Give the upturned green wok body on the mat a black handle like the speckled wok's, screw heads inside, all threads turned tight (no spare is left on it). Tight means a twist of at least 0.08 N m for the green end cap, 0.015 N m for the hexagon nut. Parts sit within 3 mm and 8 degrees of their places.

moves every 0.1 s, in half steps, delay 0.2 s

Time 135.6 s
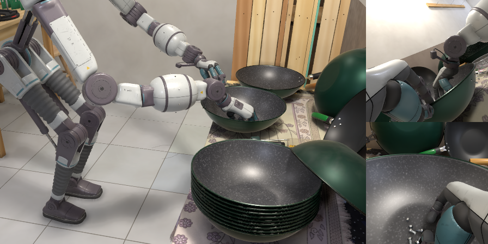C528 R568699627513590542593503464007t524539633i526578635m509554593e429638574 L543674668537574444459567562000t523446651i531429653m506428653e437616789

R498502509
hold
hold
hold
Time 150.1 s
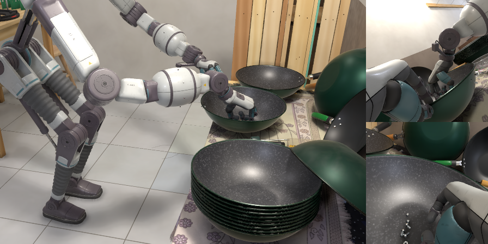C528 R567693624506597524600494500007t524538633i526578635m509554593e435630562 L543674668537574444459567562000t522446651i530429653m506427654e437616789

R506500511490468490500
R506498511488468490500
R506500509488466490500
R506500509489466488500
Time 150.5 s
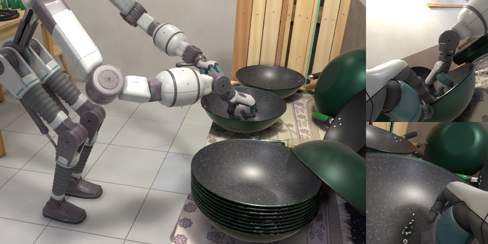C528 R569693626508598517597488522007t524538633i526578635m509554593e439625559 L543674668537574444459567562000t522446651i530429653m506428654e437616788

R506500509490466490500
R506500509490466490500
R508498509490468490500
R506500509488468490500
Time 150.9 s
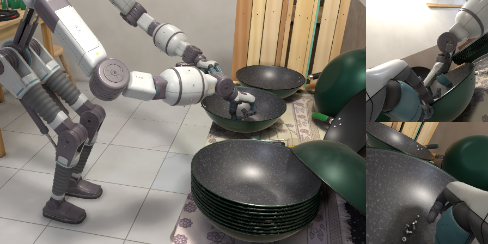C528 R570693628513599511586484548007t524538633i526578635m509554593e444619556 L543674668537574444459567562000t522446651i530429653m506428654e437616788

R506498509488466490500
R506500509488466490500
R506500509490466490500
R504500509488466490500
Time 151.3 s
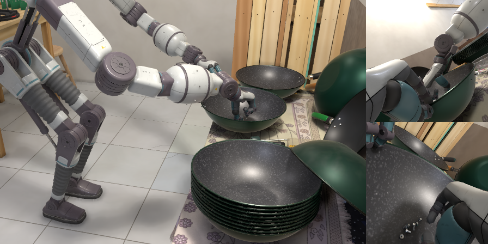C528 R572693630520598505568482571007t524538633i526578635m509554593e449614556 L543674668537574444459567562000t522446651i530429653m506428654e437616788

R506500509487466488500
R506502509487466488500
R506500509488468490500
R506500509488468490500
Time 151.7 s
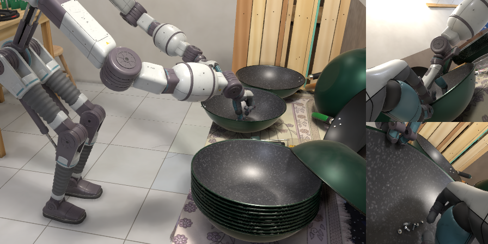C528 R573693632526596503549484586007t524538633i526578635m509554593e453612559 L543674668537574444459567562000t522446651i530429653m506428654e437616788

R506500509488466490500e520488520
R506502509488466490500e521488522
R506506509488468490500e518492527
R503512505490472492500e514496528
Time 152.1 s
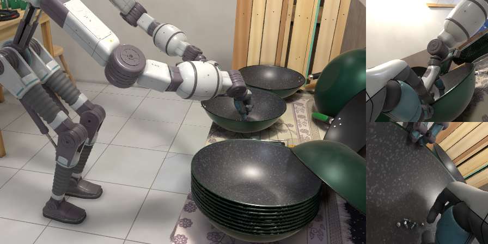C528 R575693634534594502521490597007t524538633i526578635m509554593e457610564 L543674668537574444459567562000t522446651i530429653m506428654e437616789

R503508504493484495500
R502502502498494498500
hold
hold
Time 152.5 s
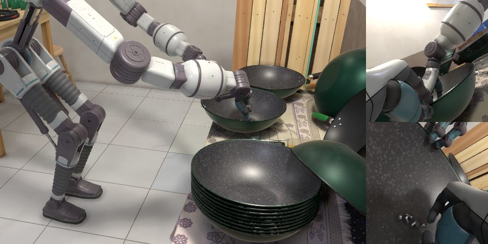C528 R575694635538593502507494600007t524538633i526578635m509554593e459610568 L543674668537574444459567562000t522446651i530429653m506428654e437616788

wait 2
R500500498
hold
R500502498
hold
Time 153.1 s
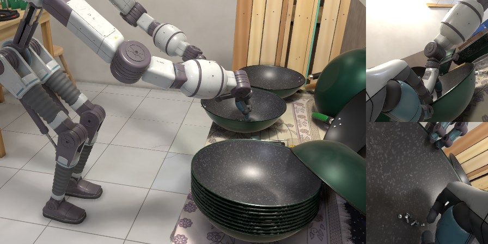C528 R575694635538593503507494600007t524538633i526578635m509554593e459610567 L543674668537574444459567562000t522446651i530429653m506428654e437616788

hold
hold
R492500502
R485502505
R481506506
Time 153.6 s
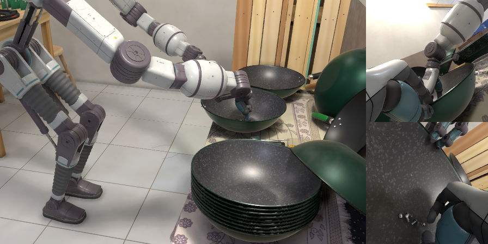C528 R575694635538593503507494600007t524538633i526578635m509554593e458610567 L543674668537574444459567562000t522446651i530429653m506428654e437616788

R483506505
R490510502
R496514501
R498512500
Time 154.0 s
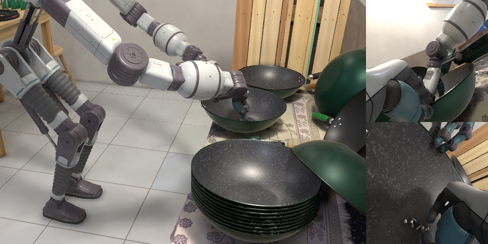C528 R572696636538593503507494600007t524538633i526578635m509554593e456611565 L543674668537574444459567562000t522446651i530429653m506428654e437616788

R500504502
hold
hold
hold
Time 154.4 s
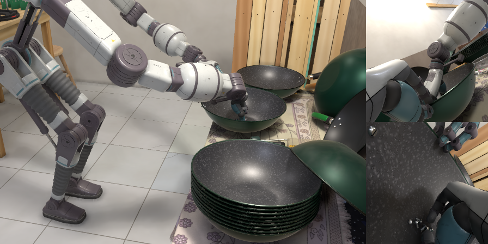C528 R572697636538593503507494600007t524538633i526578635m509554593e456612566 L543674668537574444459567562000t522446651i530429653m506428654e437616788

hold
R500502500
hold
R500502500
R500502500
R500504500
hold
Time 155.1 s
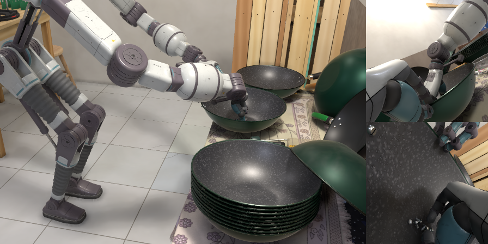C528 R572698636538593503507494600007t524538633i526578635m509554593e456612566 L543674668537574444459567562000t522446651i530429653m506428654e437616788

hold
R500504498
hold
R500500500
hold
Rt499500500
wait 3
Rt501500500
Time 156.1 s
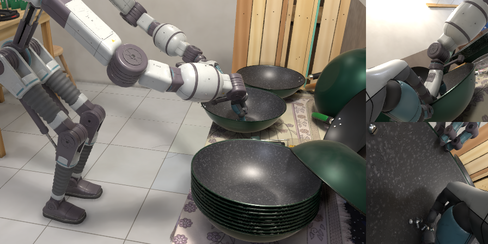C528 R572698636538593503507494600007t524538633i526578635m509554593e456612566 L543674668537574444459567562000t522446651i530429653m506428654e437616788

hold
R500502500
hold
R500504500
Lt502485494
R500500500
hold
Ri500501500
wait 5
R500502500i500499500
R500504500
hold
Rt500500501
R500506498
hold
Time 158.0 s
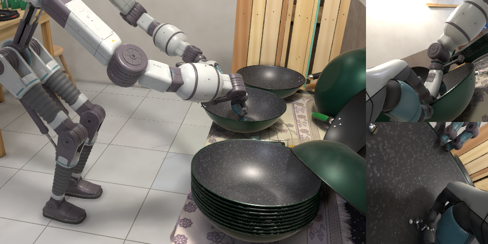C528 R571698636538593503507494600006t524539633i526578635m509554593e456612567 L543674668537574444459567562000t522446651i530429653m506428654e437616788

R500500500
hold
Rt500500501
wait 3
Rt500501500i500499500
Rt500505500i501495500
hold
R500502500i500495500
Rt500503500i500495501
Rt500503500
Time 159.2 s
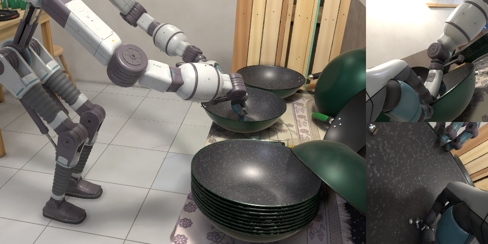C528 R572698636538593503507494600000t524543633i527573635m509554593e456612567 L543674668537574444459567562000t522446651i530429653m506428654e437616788

Ri501495500
Rt500504500i501495500
Rt500501500i500499500
Rt500502498i500498499m500500499
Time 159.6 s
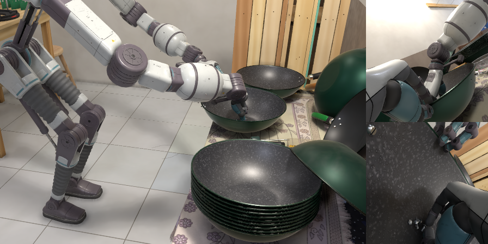C528 R572698636538593503507494600000t524546634i528568636m509554593e456612566 L543674668537574444459567562000t522446651i530429653m506428654e437616788

Ri500498498m500500496
Rt501503498i501497499
R500502498m500500496
R500500498m500500496
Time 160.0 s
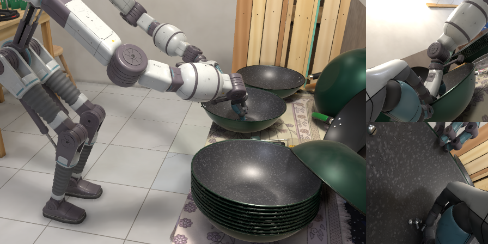C528 R572698636538593503507494600000t524546633i527568635m509554591e456612566 L543674668537574444459567562000t522446651i530429653m506428654e437616788

R500496498
R500492500m500500496
R500488502m500501497
Rm500501499
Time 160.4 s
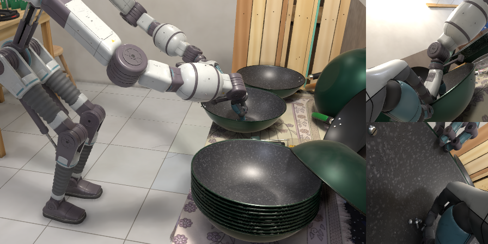C528 R571697636538593503507494600000t524546633i528568636m509554586e456612566 L543674668537574444459567562000t522446651i530429653m506428654e437616788

R500496500
Rm500500501
hold
R500500500500502500500
R502494500503510505500
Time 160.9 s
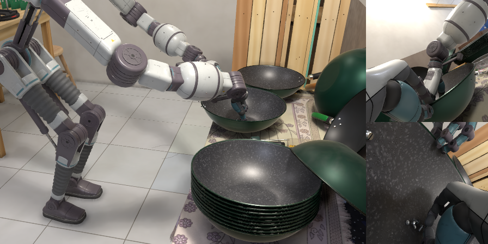C528 R571696636538593503507494600000t524546633i528568636m509555585e456612565 L543674668537574444459567562000t522446651i530429653m506428654e437616788

R504490497509518513500
R505490497511524516500
R505498495512526518500
R507500495512528520500
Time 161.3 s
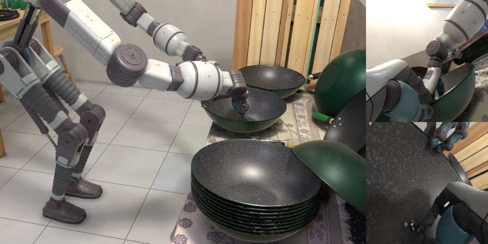C528 R572694636531595503520490598000t524546633i528568636m509555585e456611565 L543674668537574444459567562000t522446651i530429653m506428654e437616788

R507500495512530520500
R507500496514530520500
R505500495514530520500
R505500495512528520500e504494499
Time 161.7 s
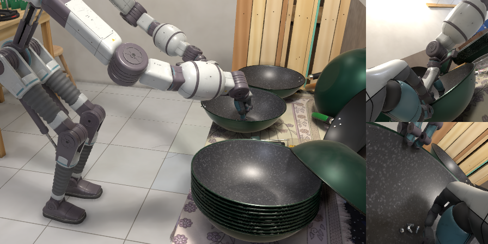C528 R573694635517598507542486590000t524546633i528568636m509555585e457611566 L543674668537574444459567562000t522446651i530429653m506428654e437616788

R505500493512528518500
R507500493512530518500
R507502493514530520500
R507500495514528520500
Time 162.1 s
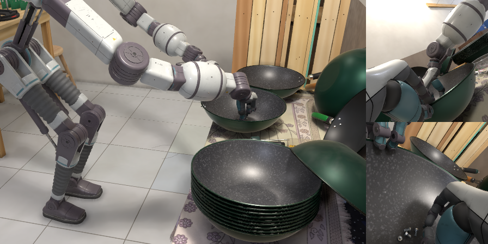C528 R573695634506599513560486578000t524546633i528568636m509555585e457611566 L543674668537574444459567562000t522446651i530429653m506428654e437616788

R505502495512528520500
R505502493512530520500
R505502493512530520500
R505502493512528518500e501494496
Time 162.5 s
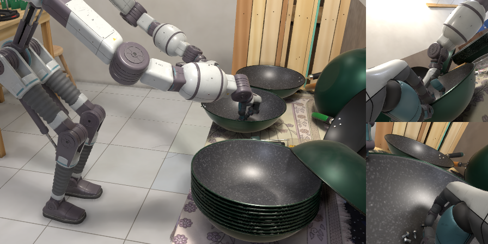C528 R574695633494597523578490562000t524546633i528568636m509555585e458611567 L543674668537574444459567562000t522446651i530429653m506428654e437616788

R505500493514528518500
R504502491514530520500
R503504493512530520500
R503510495509524516500
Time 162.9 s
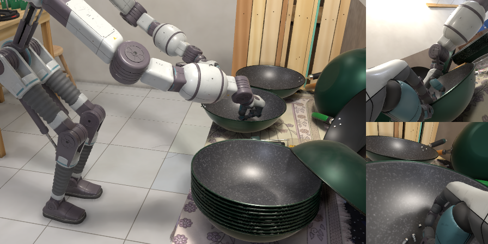C528 R575695632487593535591497542000t524546633i528568636m509555585e458610567 L543674668537574444459567562000t522446651i530429653m506428654e437616788

R503516495506516511500
R502512498503508505500
R500506500
hold
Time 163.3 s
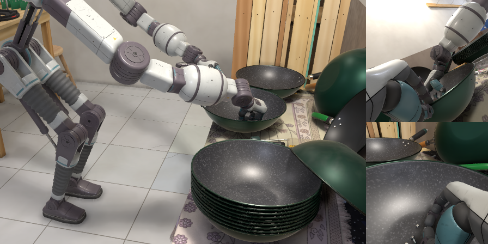C528 R575697631483588543596505528000t524546633i528568636m509555585e458611568 L543674668537574444459567562000t522446651i530429653m506428654e437616788

R498500500500500500500
hold
R500500500
hold
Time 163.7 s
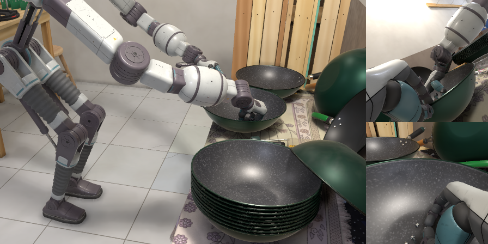C528 R575697631483588544596505527000t524546633i528568636m509555585e458611568 L543674668537574444459567562000t522446651i530429653m506428654e437616788

R500502500
hold
R500502500
R500502500
R500504500
hold
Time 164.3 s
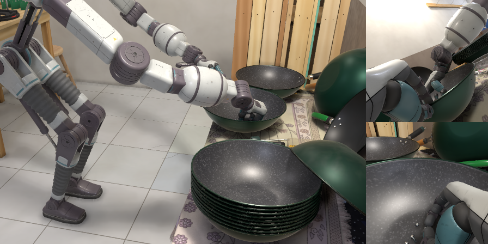C528 R575698631483588544596505527000t524546633i528568636m509555585e458611568 L543674668537574444459567562000t522446651i530429653m506428654e437616788

R500502502
R500502500
R500502500
hold
